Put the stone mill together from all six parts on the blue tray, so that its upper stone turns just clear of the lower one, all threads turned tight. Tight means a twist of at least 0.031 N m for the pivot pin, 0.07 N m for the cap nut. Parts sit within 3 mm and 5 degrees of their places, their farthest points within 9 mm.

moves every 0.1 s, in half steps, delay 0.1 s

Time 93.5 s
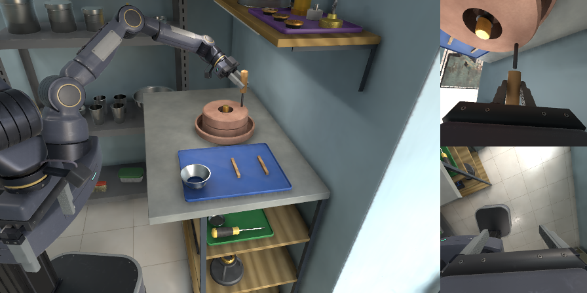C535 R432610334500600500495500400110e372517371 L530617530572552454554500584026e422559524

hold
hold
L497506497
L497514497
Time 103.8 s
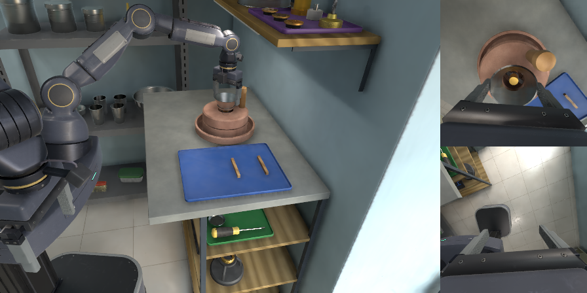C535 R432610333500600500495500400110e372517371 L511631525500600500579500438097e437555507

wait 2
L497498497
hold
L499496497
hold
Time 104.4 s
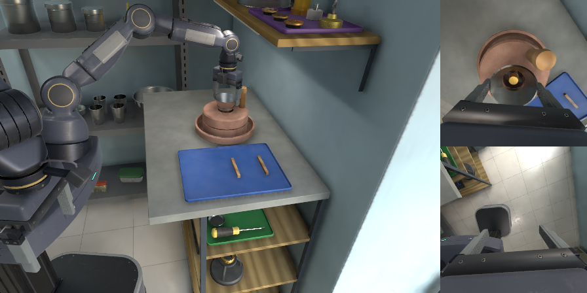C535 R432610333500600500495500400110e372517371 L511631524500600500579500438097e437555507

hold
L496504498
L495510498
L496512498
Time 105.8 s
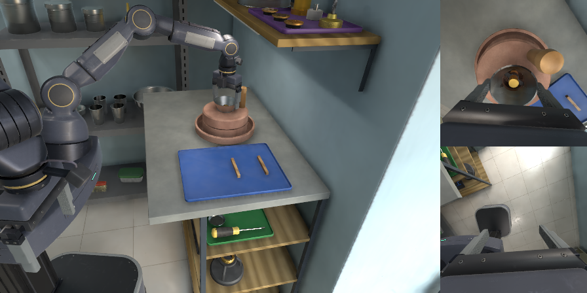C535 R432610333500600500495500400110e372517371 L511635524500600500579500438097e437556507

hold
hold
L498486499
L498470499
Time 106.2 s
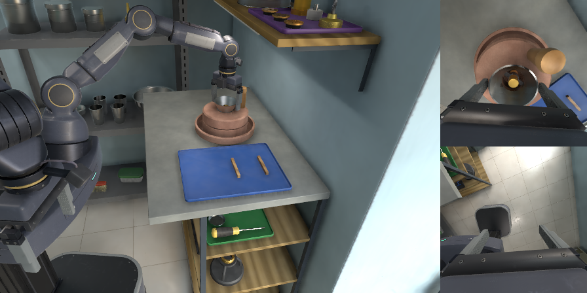C535 R432610333500600500495500400110e372517371 L511636524500600500579500438110e437556507

L489456504
L471452511
L444456523
L419466533
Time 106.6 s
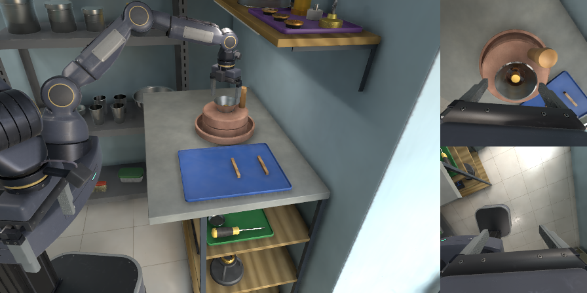C535 R432610333500600500495500400110e372517371 L509628525500600500579500438110e434552507

L400474540
L395480542
L395484542e423458509
L400484540e428464504
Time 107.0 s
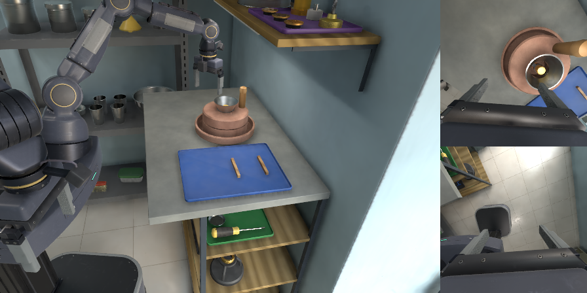C535 R432610333500600500495500400110e372517371 L490623533501600500579499438110e418541509

L406484538
L420486532
L439490523
L460492515
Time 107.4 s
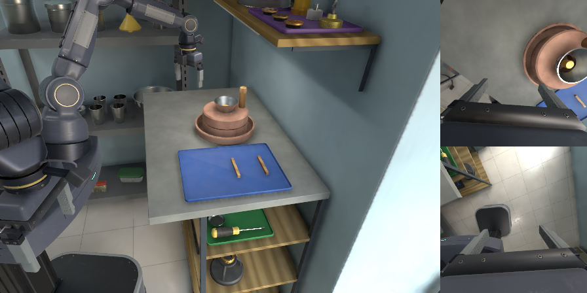C535 R432610333500600500495500400110e373517371 L471620541501600500579499438110e405534509

L476494509
hold
hold
hold
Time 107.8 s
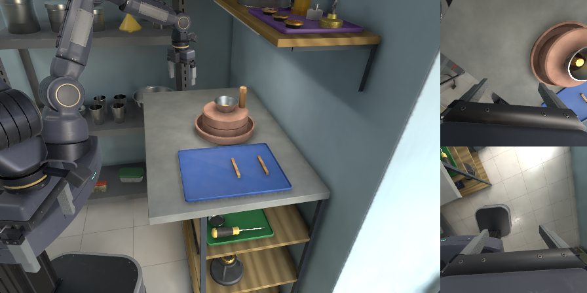C535 R432610333500600500495500400110e373517371 L465619544501600500579499438110e401532508

hold
hold
hold
hold
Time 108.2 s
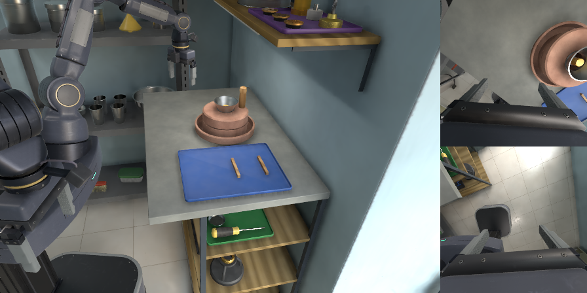C535 R432610333500600500495500400110e373517371 L465619544500600500579500438110e401532508

hold
hold
hold
hold
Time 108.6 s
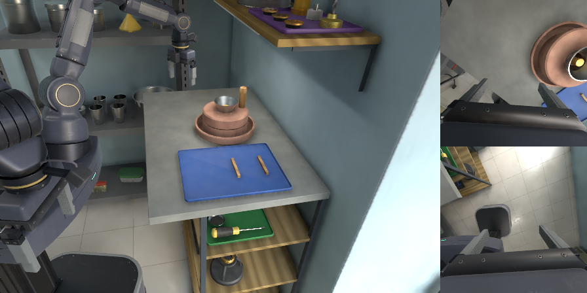C535 R432610333500600500495500400110e373517371 L465619544500600500579500438110e401532508

done
